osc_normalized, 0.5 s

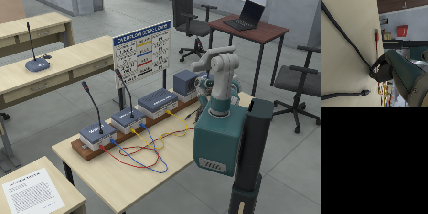R 265 -548 16, 31 59 -74, -89 45 -1, 3, tips 15 33 125, 16 58 126, 6 44 74, -10 40 66, -22 39 59. Base. Camera -131 993 1128, 32 -77 -55, -92 -39 0

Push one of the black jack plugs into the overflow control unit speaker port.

[-0.001, 0.001, 0.097, 0.000, 0.000, 0.000, 0.99, 0.001, 0.027, -0.013, 0.001, -0.010, -0.005, 0.000, 0.001, -0.027, 0.000, 0.000, -0.028, 0.007, 0.007, -0.022, 0.000, 0.000, 0.000]
